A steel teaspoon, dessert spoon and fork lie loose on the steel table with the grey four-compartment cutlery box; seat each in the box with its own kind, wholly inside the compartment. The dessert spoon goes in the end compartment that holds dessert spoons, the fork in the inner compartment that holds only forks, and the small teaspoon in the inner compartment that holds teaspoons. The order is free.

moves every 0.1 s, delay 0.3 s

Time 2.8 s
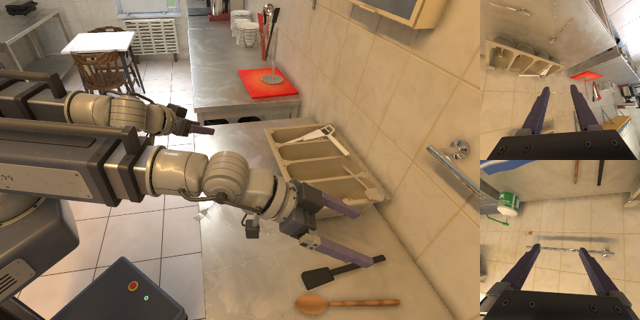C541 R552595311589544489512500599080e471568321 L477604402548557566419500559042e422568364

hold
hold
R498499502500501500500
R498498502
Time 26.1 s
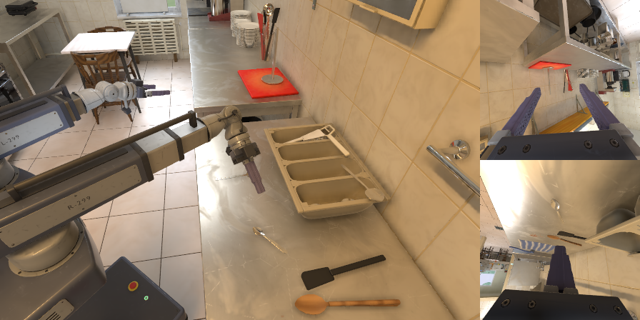C541 R518649383540564434586500552000e475609407 L417630515554534577418500558080e369609446

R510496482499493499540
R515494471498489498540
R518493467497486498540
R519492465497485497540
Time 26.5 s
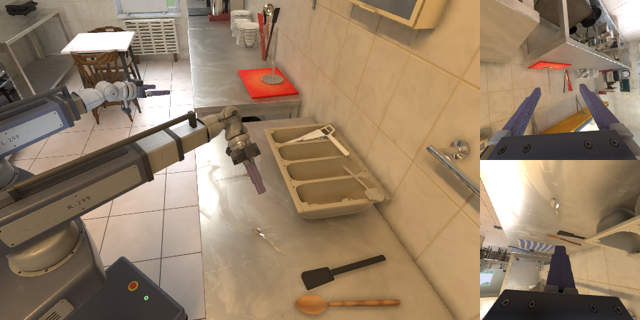C541 R519649383541564435585500553000e475609407 L417630515554534577418500558080e369609446

R519493467497486497536
R515494473498489497500
R512495480498492498500
R506496488498495498500
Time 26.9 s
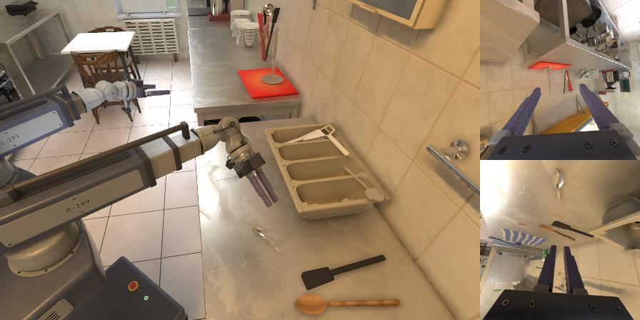C541 R525647371553561441575500566015e472608393 L417630515554534577418500558080e369608446

hold
hold
R500499501500500500500
hold
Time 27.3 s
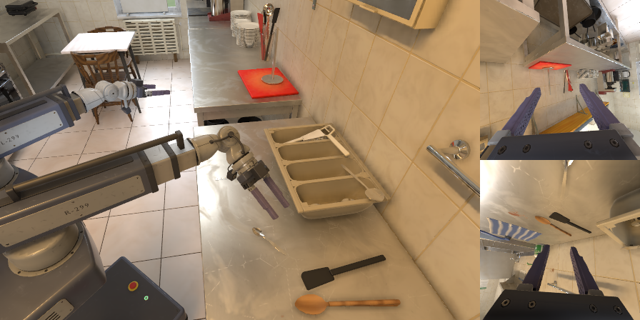C541 R530645362561558446566500575042e471608382 L417630515554534577418500558080e369608446

R500501500 L499501500
R499506500e499507500 L499506500e500507500
R499513500e499514500 L499513500e500514500
R500520500e500520500 L500520500e500520500
R500526500e501524499 L500527500e501524501
R500530500e502525499 L500530500e501525501
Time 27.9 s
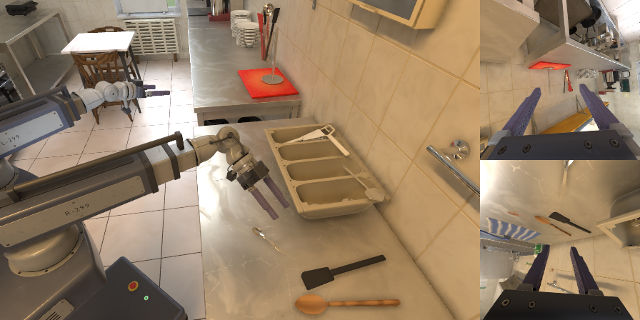C541 R530646362561558446566500575042e471609382 L417631515554534577418500558080e369609446

R500529500e501525499 L500529500e501525501
R500528500e501525499 L500528500e501525501
R500527500e500524499 L500528500e500524501
R499526500e500524500 L500526500e500524500
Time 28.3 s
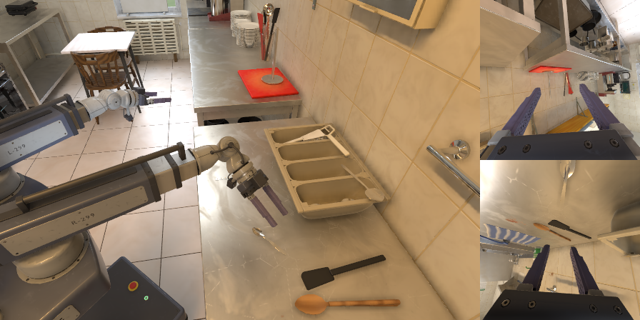C541 R530653362561559446566500575042e471618382 L417639515554535577418500558080e369618446

R499526500e500525500 L499526500e500525500
R499527500e500525500 L499526500e500525500
R500527500e500525500 L499527500e500525501
R500526500e500525500 L500527500e500525501
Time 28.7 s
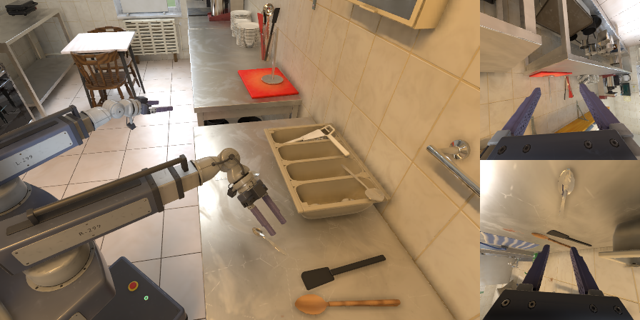C541 R530665362561559447566500575042e471628382 L417651515554536576418500558080e369628447

R500524500e499525500 L500524500e500525500
R500519500e498523501 L500519500e499523499
R500511500e498515501 L500511500e499515499
hold
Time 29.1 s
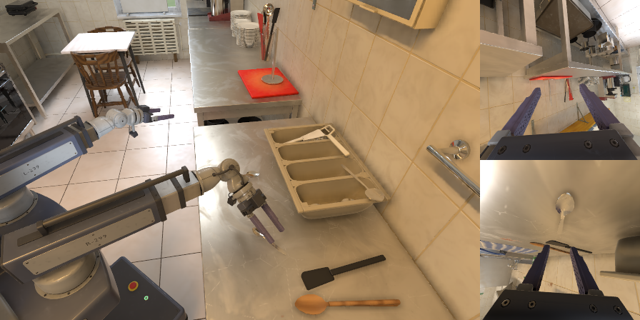C541 R530675362561559447566500575042e471638382 L417660515554536576418500558080e369638446

hold
hold
hold
R498504499502502502500
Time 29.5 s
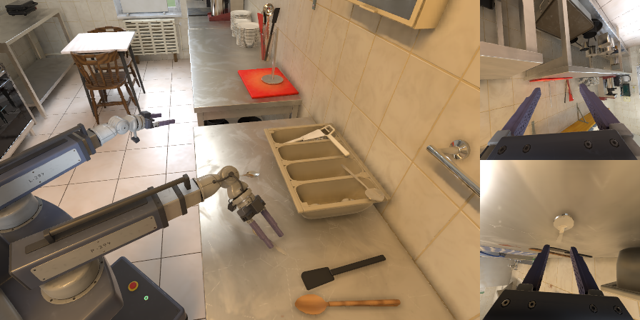C541 R530681362561558446566500575042e471644382 L417666515554534577418500558080e369644446

R497509499504503504492
R497511500505503505500
R496510502504502505500
R496507502503501504500
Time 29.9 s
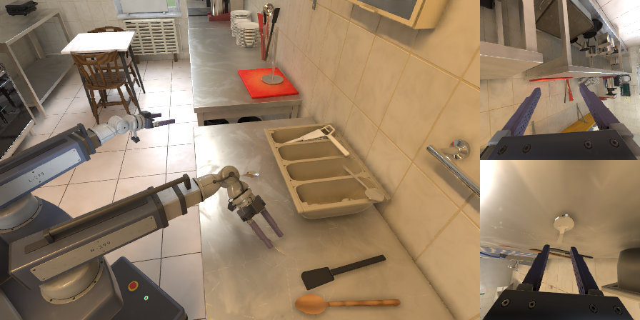C541 R530682361560560446567500574042e471644382 L417666515554534577418500558080e369644446

R497504502502500502500
hold
R499501501
hold
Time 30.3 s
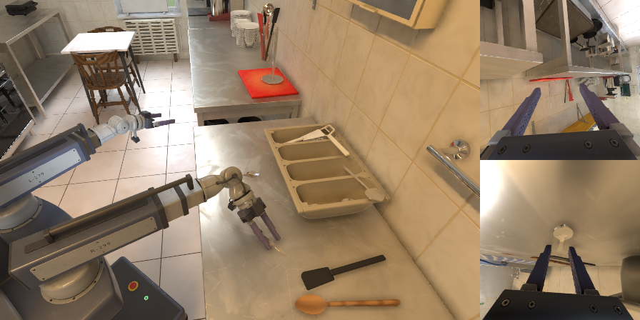C541 R529685362555565448569500572034e473644382 L417666515554534577418500558080e369644446

R499501501501500501466
hold
hold
hold
hold
